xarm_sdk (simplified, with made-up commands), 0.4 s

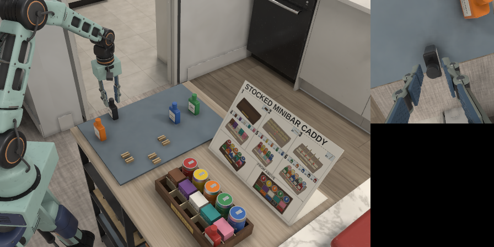R 220 479 983, 0 1 -100, -82 -58 -1, 36. Base. Camera 541 -671 1909, -1 74 -67, 100 4 2
arm.set_servo_cartesian([220.1, 478.7, 983.5, -179.5, 0.4, -54.7])
arm.set_gripper_position(222)
base.move(0.0, 0.0, 0.0)

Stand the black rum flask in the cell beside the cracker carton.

arm.set_servo_cartesian([220.2, 478.8, 983.6, -179.5, 0.4, -54.7])
arm.set_gripper_position(46)
base.move(-0.1, 0.0, 0.0)
